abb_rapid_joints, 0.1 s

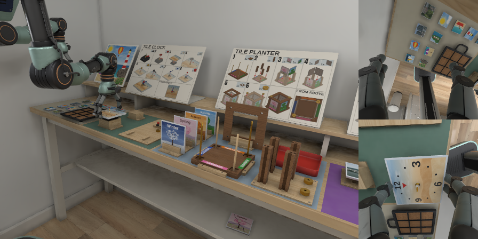R joints 1 2 99 2 -99 -161, 424 -249 890, 0 0 -100, -95 32 0, 103, tips 0 -62 146, 12 58 147, -12 58 147. L joints 44 -9 63 -7 -107 94, 625 161 1045, 0 0 -100, 0 -100 0, 126, tips 0 75 145, 12 -74 147, -12 -74 147. Torso joints 872. Base. Camera -519 -833 1207, 92 24 -31, 26 -96 4
T_ROB_R: MoveAbsJ [0.7,2.1,99.1,2.2,-99.4,-161.2], vmax, fine, tool0;
T_ROB_R: g_MoveTo 102.6;
T_ROB_R: Set_thumb [0.0,-61.6,146.1];
T_ROB_R: Set_index [11.5,58.0,146.9];
T_ROB_R: Set_middle [-11.5,58.1,147.0];
T_ROB_L: MoveAbsJ [44.4,-8.9,62.5,-6.7,-107.1,94.3], vmax, fine, tool0;
T_ROB_L: g_MoveTo 126.1;
T_ROB_L: Set_thumb [0.0,75.2,145.4];
T_ROB_L: Set_index [11.5,-74.1,146.5];
T_ROB_L: Set_middle [-11.5,-74.1,146.5];
Set_torso [872.1];
Set_base [0.0,0.0,0.0];

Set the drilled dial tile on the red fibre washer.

T_ROB_R: MoveAbsJ [0.6,2.0,98.2,2.1,-98.4,-161.2], vmax, fine, tool0;
T_ROB_R: g_MoveTo 87.6;
T_ROB_R: Set_thumb [0.0,-42.9,147.4];
T_ROB_R: Set_index [11.5,42.5,147.9];
T_ROB_R: Set_middle [-11.5,43.6,147.9];
Set_base [0.1,0.1,0.0];
